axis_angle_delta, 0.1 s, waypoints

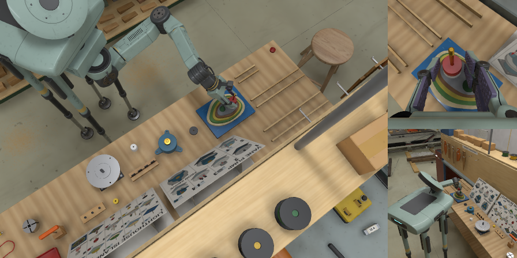R 816 130 138, 63 15 -76, 23 -97 -1, 47. Base. Camera 880 -466 1412, -12 29 -95, 91 41 1

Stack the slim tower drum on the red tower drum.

position: -0.3 -0.1 0.6; rotation: -0.85 0.53 -0.08 0.8
base: 0.0 0.0 0.0
